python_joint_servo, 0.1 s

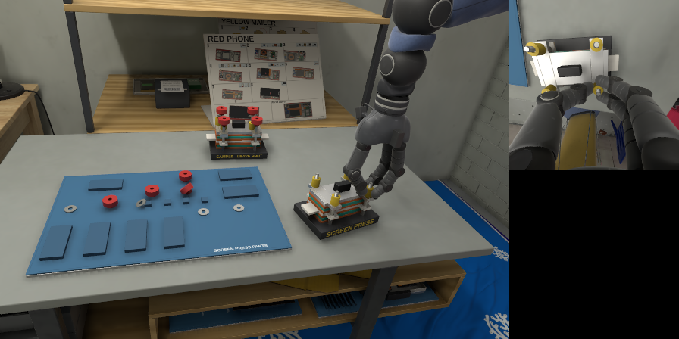R joints 118 57 -124 136 -73 3 -87, 529 -313 98, 1 0 -100, -30 -95 0, 1, tips 0 -11 177, 15 11 177, -15 14 178. Torso joints 635. Base. Camera 170 296 522, 66 -54 -52, -60 -80 7
arm.servo_j([2.068, 0.993, -2.157, 2.381, -1.274, 0.059, -1.515])
arm.gripper.move(0.001)
arm.move_thumb(0.000, -0.011, 0.177)
arm.move_index(0.015, 0.011, 0.177)
arm.move_middle(-0.015, 0.014, 0.178)
torso.move(0.635)
base.move(0.000, 0.000, 0.000)

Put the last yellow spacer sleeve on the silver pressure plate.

arm.servo_j([2.068, 0.994, -2.157, 2.380, -1.274, 0.060, -1.516])
arm.gripper.move(0.003)
arm.move_thumb(0.000, -0.012, 0.177)
arm.move_index(0.015, 0.013, 0.177)
arm.move_middle(-0.015, 0.015, 0.178)
